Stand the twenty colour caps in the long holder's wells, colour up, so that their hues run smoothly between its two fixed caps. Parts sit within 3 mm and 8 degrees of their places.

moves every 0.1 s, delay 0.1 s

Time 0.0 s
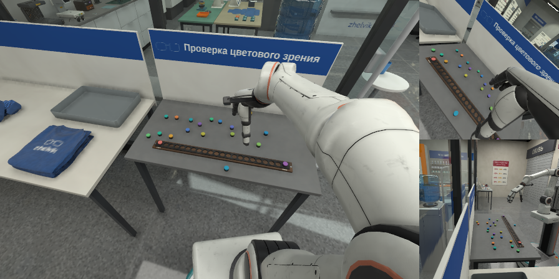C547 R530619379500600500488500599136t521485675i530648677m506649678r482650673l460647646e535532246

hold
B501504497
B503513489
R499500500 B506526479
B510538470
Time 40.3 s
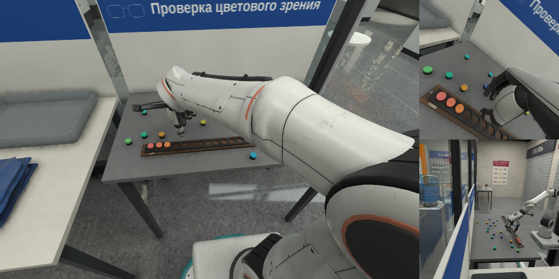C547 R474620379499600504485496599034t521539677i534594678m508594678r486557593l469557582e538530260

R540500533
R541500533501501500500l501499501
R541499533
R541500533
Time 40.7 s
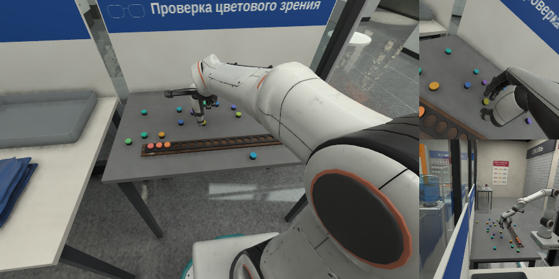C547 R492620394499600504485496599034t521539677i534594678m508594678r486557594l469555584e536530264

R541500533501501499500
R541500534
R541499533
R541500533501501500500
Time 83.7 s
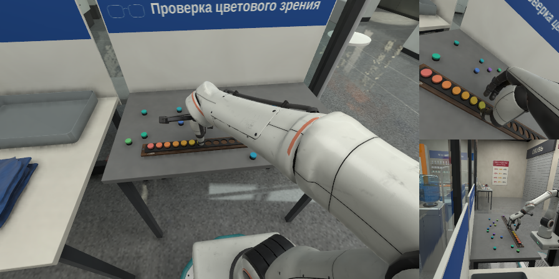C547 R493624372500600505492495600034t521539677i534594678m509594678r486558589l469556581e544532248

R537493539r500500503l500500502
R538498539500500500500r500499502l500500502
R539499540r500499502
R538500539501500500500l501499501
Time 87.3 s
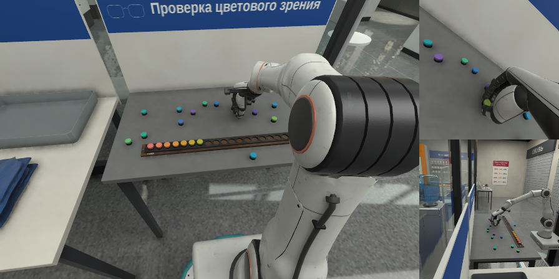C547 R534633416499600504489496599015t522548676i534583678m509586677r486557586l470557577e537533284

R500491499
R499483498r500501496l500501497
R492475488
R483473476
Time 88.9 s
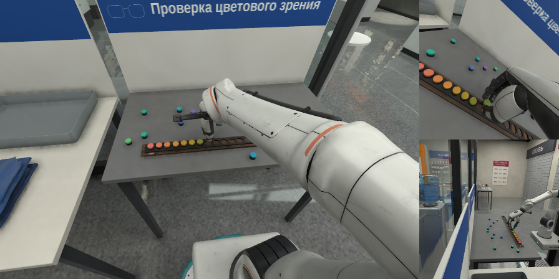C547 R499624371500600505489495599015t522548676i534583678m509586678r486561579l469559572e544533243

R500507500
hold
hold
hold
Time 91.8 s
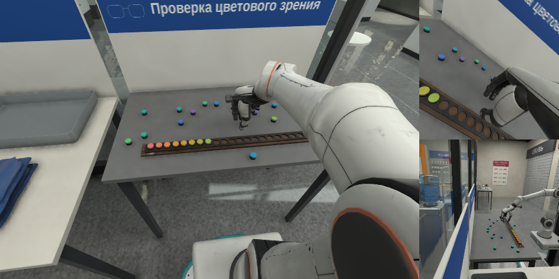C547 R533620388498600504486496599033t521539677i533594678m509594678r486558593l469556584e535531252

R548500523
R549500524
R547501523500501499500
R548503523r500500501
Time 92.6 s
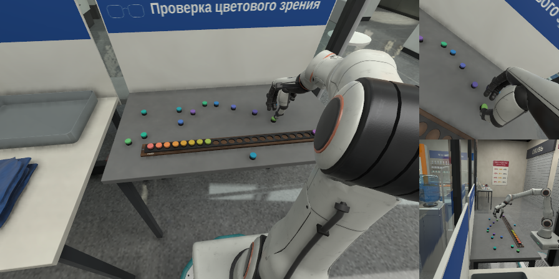C547 R572624407498600504488496599033t521539677i533594678m509594678r486557594l470555584e543532280

R503512501
R499506498501501499500
hold
R499499499
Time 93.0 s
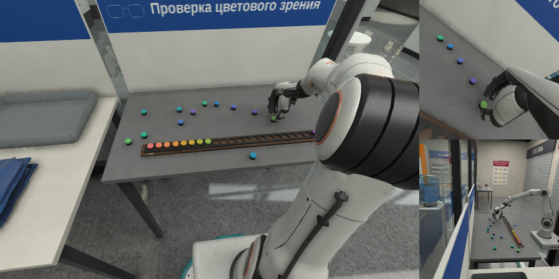C547 R574629408499600504488496599033t521539677i533594678m509594678r486557594l470555584e545533283

hold
R500501499t500503500i500497500m500497500
R500506499t500505500i500495500m500495500
R500511500t500505500i500495500m500495500
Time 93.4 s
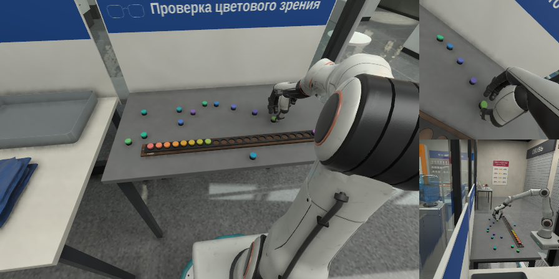C547 R574629408499600504489495599030t521541677i533592678m509592678r486557594l470555584e544533283

R500510500t500504500i500495500m500495500
R499506499t500504500i500495500m500495500
Rt500504500i500495500m500495500
Rt500504500i500494500m500495500
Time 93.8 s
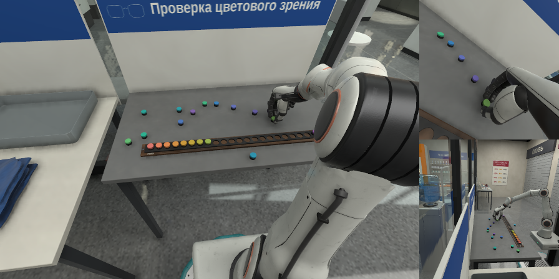C547 R573633408499600504489496599018t522546677i533586678m509586678r486557594l470555584e545533284

Rt500501500i500499500m500499500
Rt500505499i500498499m500498499r500500498l500500499
Rt501510497i499497498m500497498r500500496l500500496
Rt501511496i499496498m500495497r500500496l501501496
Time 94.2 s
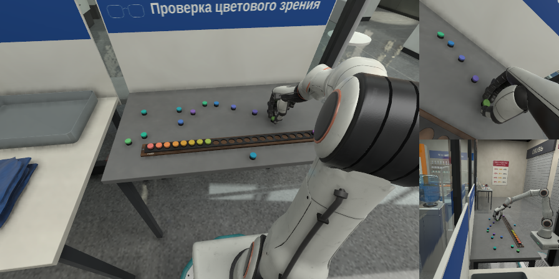C547 R573633408499600504489496599017t522546677i534584678m509584678r486557593l470555584e545533284

Rt501510497r500500496l501501496
Rt500510498i499494499m499494498r500500496l501501496
Rt500510498r500500496
Rr500501496l500501497
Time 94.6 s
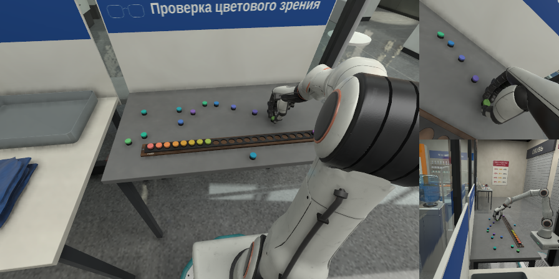C547 R573633408499600504489496599015t522547677i533584678m509584678r486557587l470557578e545533284

R500498500r500501496l500501497
R500490499
R498481498r499501496l500501497
R485474491
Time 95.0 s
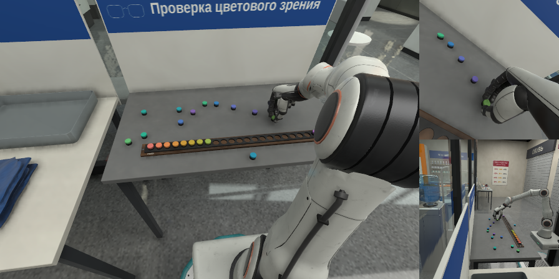C547 R573630408499600505489495599015t521547677i533583678m508584678r486558583l470558575e545533283

R470473483
R458479477t501511497r500502498l500501499
R453488474
R451495473
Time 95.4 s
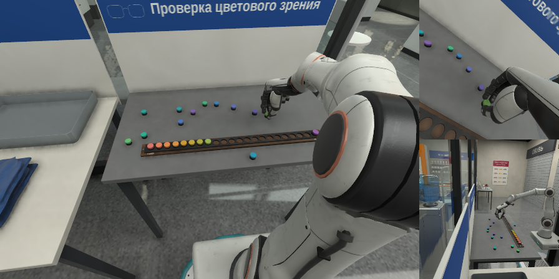C547 R560621400500600505489495599015t521547677i533583678m508584678r486560580l469559572e539531272

R451498473
R450500472
R450500472
R450500473
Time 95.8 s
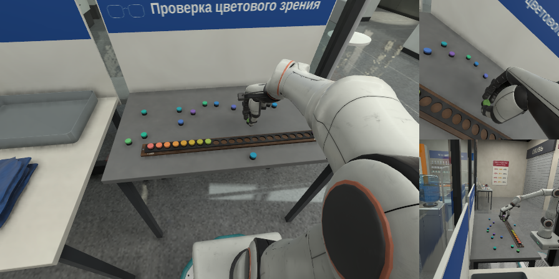C547 R539620389500600505489495599015t521548677i533583678m508584678r486560579l469560572e535530256

R451500473
R452500474
R454502475
R460508478
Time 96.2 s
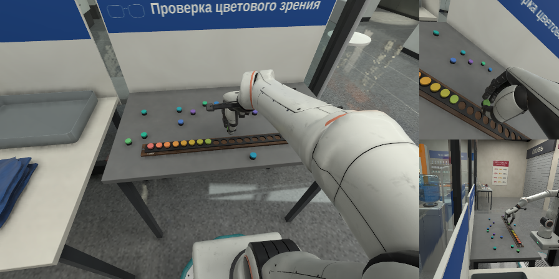C547 R517620377500600505489495599015t521548677i533583678m508584678r486560579l469560572e538532243

R471513484
R484514491
R494512497
R499508499
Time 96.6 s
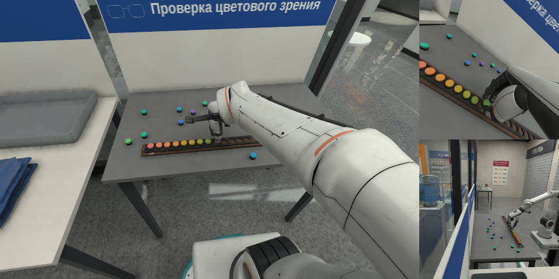C547 R507625371500600505489495599015t521548677i533583678m508584678r486560579l469560572e542533240

hold
hold
hold
hold
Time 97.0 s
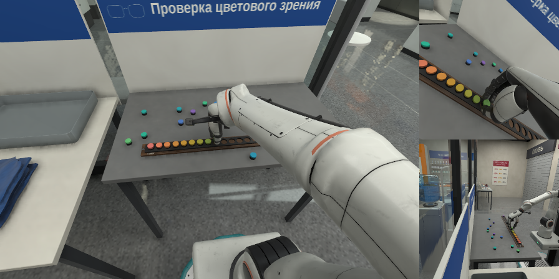C547 R506627371499600505489495599015t521548677i533583678m508584678r486560579l469560572e542533241

R501500501
hold
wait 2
R501503500
R500505501
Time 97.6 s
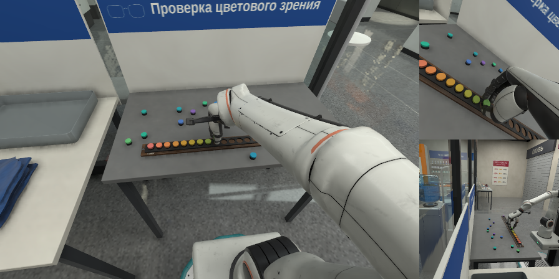C547 R507627372499600504489495599015t521548677i533583678m508584678r486560579l469560572e542533241

R500506501
R501505500
R501505499
R500503500
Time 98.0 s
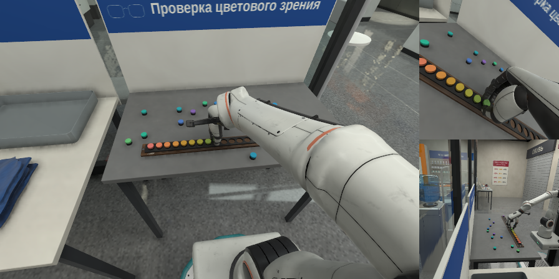C547 R507629372499600504489496599015t521548677i533583678m508584678r486560579l469560572e542533243

R500502500
hold
hold
hold
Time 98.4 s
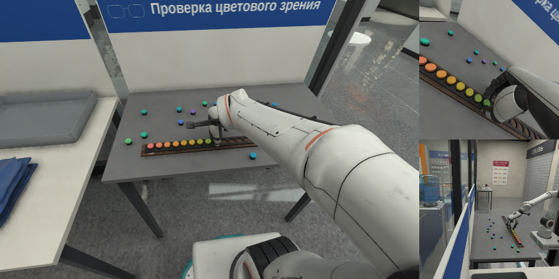C547 R506630372499600504489495599015t521548677i533583678m508584678r486560579l469560572e541533243

Rt500505499i500497499m500497499
R501499500500501500500t500499500i500499500m500499500
Ri500501500m500501500
R500500500500501500500t500499500i500502500m500502500
R500500499500502500500t500499500i500503500m500503500
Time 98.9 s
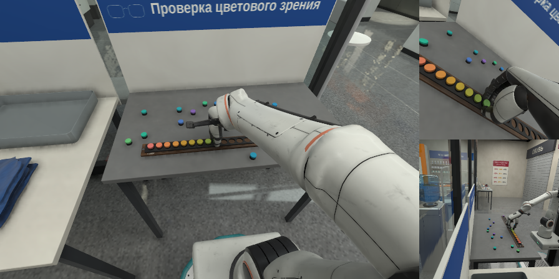C547 R507630372499600504490495599018t521545677i534584679m508585678r486560579l469560572e541533243

Rt500498500i500503500m500503500
R501500500500501500500t500492500i500509500m500508500r500500504l501498504
R501498500500501500500t500494500r500498505l500498504
R500490500r500498510l501497508
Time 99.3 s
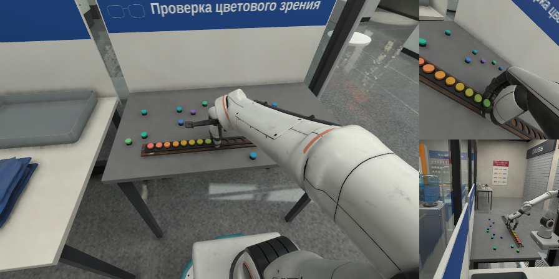C547 R507631372499600504492496600029t521541677i534591678m508591678r486560582l469558574e542533243

R497482500r500498507l500499505
R481477501r500500505l500500504
R463478501r500500503l500500502
R451486501500499499500r500500503l501500502
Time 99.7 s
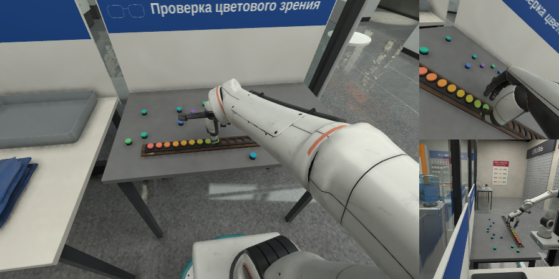C547 R501623372499600505492495600034t521539677i534594679m508594678r486558590l469557581e543533242

R446494501l501500502
R445499501r500499502l501500502
R444500501
R444500501l500499501
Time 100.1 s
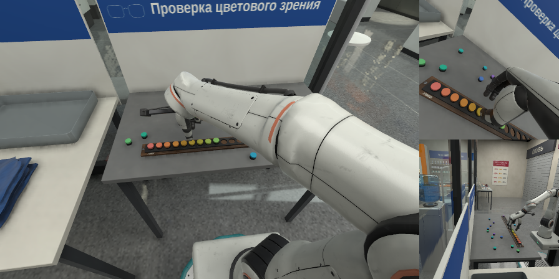C547 R477620372501600505492495600034t521538677i534594679m508594678r486557593l470556584e543531253

R446500501500498501500l500499501
R446500500
R445499500
R446499501
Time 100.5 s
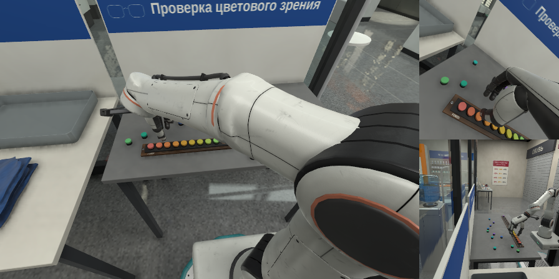C547 R453620372501600505490495599034t521539677i534594679m508594678r486557594l469555585e534530266

R445500501500499502500
R446503501
R448505501
R459511500500499501500
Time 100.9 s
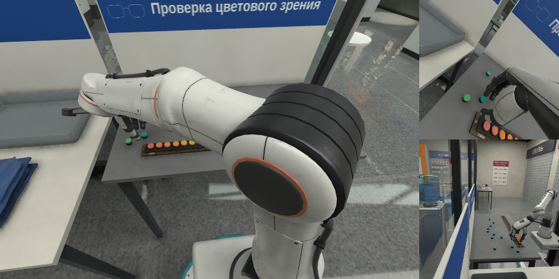C547 R429621373500600504490496599034t521538677i534594679m508594678r486557594l470555585e520533276

R470515500
R485515500
R496512500
R502507500500499501500
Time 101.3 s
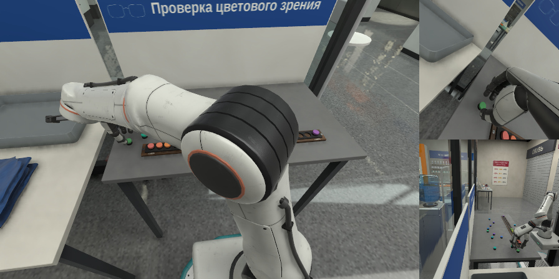C547 R418627373501600504489496599034t521539677i534594679m508594678r486557594l470555585e509536282

R503502500500499501500
hold
R501498499
hold
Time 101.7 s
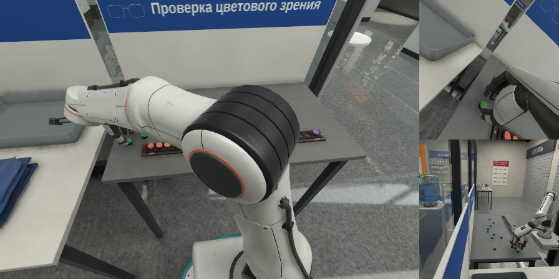C547 R418629373500600504488496599034t521539677i534594679m508594678r486557594l470555585e509536282

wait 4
R501505499t500507500i500493500m501494500
R501512499
R501511499t500506499i500493499m500494499
R501505499t500506499i500493499m500494499
